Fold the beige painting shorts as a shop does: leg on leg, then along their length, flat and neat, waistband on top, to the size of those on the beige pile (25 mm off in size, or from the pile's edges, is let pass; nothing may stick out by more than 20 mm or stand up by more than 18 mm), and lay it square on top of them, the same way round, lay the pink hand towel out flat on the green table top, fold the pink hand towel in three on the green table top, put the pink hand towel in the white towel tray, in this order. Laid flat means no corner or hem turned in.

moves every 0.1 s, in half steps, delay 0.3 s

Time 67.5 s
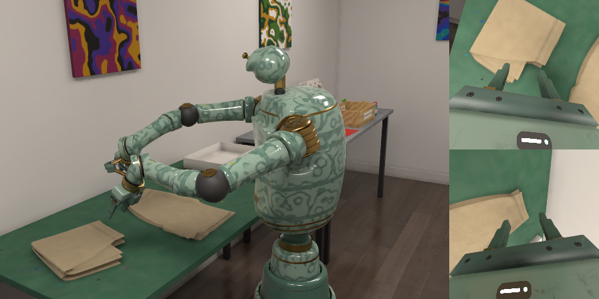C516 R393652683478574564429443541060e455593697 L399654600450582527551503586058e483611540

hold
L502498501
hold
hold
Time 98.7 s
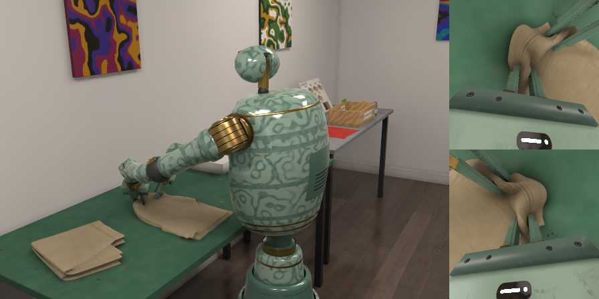C516 R412693724457586474446499584019e505625735 L399691710506586550599501487020e434626623

R505510494499498497494 L511512496499500497494
L505510498496500498495
L504510497496502498495
hold
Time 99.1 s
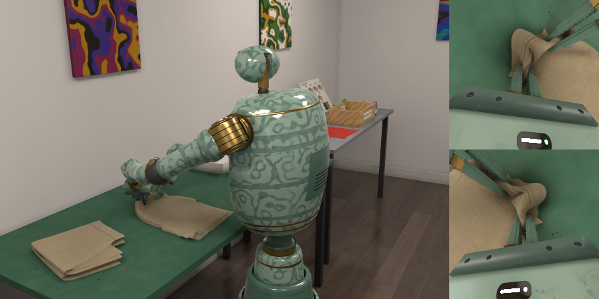C516 R414693722457586474446499584009e506625736 L401691710505586550599501488009e434627620

hold
R504504495500502500500 L506504496500500500500
R507496495 L509498495499500502500
R510488494502500501500 L510490494501500503500
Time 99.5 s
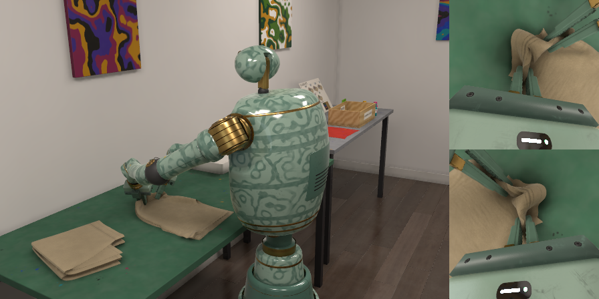C516 R414693722457586473446499584009e506625736 L402691710506586550599501487008e434627621

R511482492503500504500 L512484493503500504500
R513476491504500506500 L513478491503500504500
R515472492504500506500 L516474490504500506500
R518470491504500506500 L519472489505500509500
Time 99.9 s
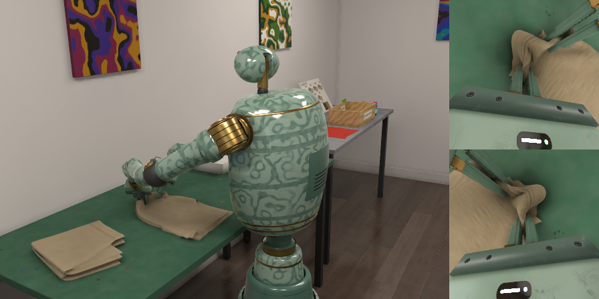C516 R415692722456586474446498584008e508625739 L403690709505586550599502487008e432628617

R522470486505500509500 L519472487506500510500
R526468483506500510500 L523470484506502510500
R527468482508500511500 L527468484506502510500
R527466482507500512500 L528468483508500511500
